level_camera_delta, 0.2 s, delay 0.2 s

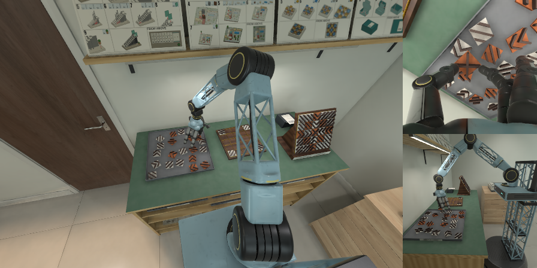R -31 820 752, 0 100 0, -57 0 -82, 44, tips 0 -37 176, 30 106 172, 0 30 178, -30 106 172. Base. Head -14 47. Camera 920, 0 73 68, 100 0 0

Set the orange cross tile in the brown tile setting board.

R598500506499498500485t500509498i500496502m500487496r500496502 B500500500
